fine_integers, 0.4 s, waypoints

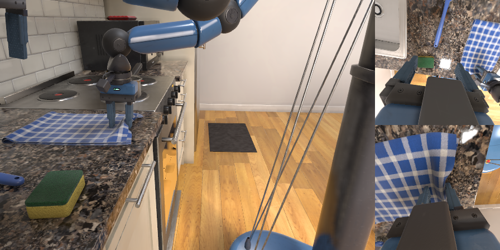R 595 35 924, 6 0 -100, -100 -6 -6, 39. L 687 321 1152, 17 0 -99, 0 -100 0, 94. Camera 346 731 1204, 7 -93 -37, -100 -8 0
59509,3485,92394,-22561,21259,-624,3929,68650,32146,115228,-31283,11,-2683,9400

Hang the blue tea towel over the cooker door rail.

60966,3530,92118,-22058,20787,-1518,4390,68580,32133,115257,-31282,12,-2687,9400
